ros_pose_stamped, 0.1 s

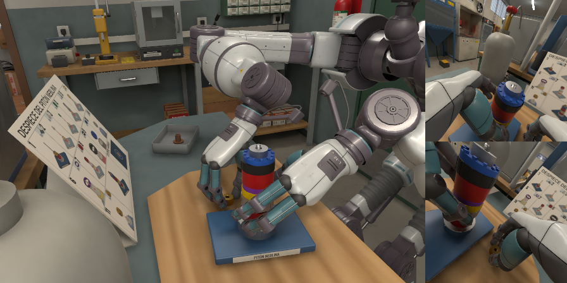R 699 35 30, 0 -1 -100, 100 7 0, 20, tips 22 36 154, 34 78 156, 9 76 155. L 710 171 101, 45 -58 -68, -78 -62 1, 85, tips 22 -3 153, 33 -108 155, 9 -109 155. Camera 959 558 427, -37 -83 -41, -91 42 -4
right_pose: {position: {x: 0.6992, y: 0.0345, z: 0.0302}, orientation: {x: 0.681, y: 0.732, z: -0.003, w: 0.002}}
right_gripper: {position: 0.0202}
right_thumb: {thumb_x: 0.0217, thumb_y: 0.0365, thumb_z: 0.1537}
right_index: {index_x: 0.0341, index_y: 0.0781, index_z: 0.1557}
right_middle: {middle_x: 0.0092, middle_y: 0.0759, middle_z: 0.1549}
left_pose: {position: {x: 0.7100, y: 0.1710, z: 0.1010}, orientation: {x: 0.825, y: -0.397, z: 0.361, w: 0.177}}
left_gripper: {position: 0.0853}
left_thumb: {thumb_x: 0.0223, thumb_y: -0.0029, thumb_z: 0.1529}
left_index: {index_x: 0.0332, index_y: -0.1082, index_z: 0.1549}
left_middle: {middle_x: 0.0089, middle_y: -0.1090, middle_z: 0.1549}

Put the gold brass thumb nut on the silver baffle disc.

right_pose: {position: {x: 0.6978, y: 0.0353, z: 0.0289}, orientation: {x: 0.681, y: 0.732, z: -0.005, w: 0.002}}
right_gripper: {position: 0.0035}
right_thumb: {thumb_x: 0.0217, thumb_y: 0.0369, thumb_z: 0.1537}
right_index: {index_x: 0.0336, index_y: 0.0692, index_z: 0.1543}
right_middle: {middle_x: 0.0092, middle_y: 0.0717, middle_z: 0.1548}
left_pose: {position: {x: 0.7076, y: 0.2025, z: 0.1014}, orientation: {x: 0.825, y: -0.397, z: 0.362, w: 0.176}}
left_gripper: {position: 0.0867}
left_thumb: {thumb_x: 0.0213, thumb_y: -0.0036, thumb_z: 0.1531}
left_index: {index_x: 0.0332, index_y: -0.1101, index_z: 0.1548}
left_middle: {middle_x: 0.0094, middle_y: -0.1108, middle_z: 0.1548}
